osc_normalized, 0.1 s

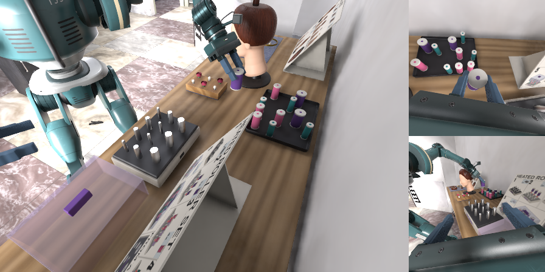R 424 -114 216, -6 99 -9, 98 8 21, 110. L 448 457 192, 69 16 -71, 22 -97 0, 36. Base. Camera 897 32 550, -57 38 -73, 55 83 0

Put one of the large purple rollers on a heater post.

[0.000, 0.000, 0.000, 0.000, 0.000, 0.000, -1.00, -0.002, -0.004, 0.001, 0.002, -0.003, -0.003, 0.46, 0.000, 0.000, 0.000]
